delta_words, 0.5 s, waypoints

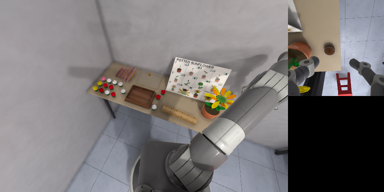R 727 613 422, -10 97 -20, 88 -1 -47, 69, tips 0 -50 176, 30 122 159, 0 41 178, -30 118 163. Base. Camera 812, 0 81 59, 100 0 0

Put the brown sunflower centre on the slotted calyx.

R left 48 down 122 near 56 tipnear 5 cw 29 tipleft 5 close 1t500504500i500503498m500503500r500505496 B500500500
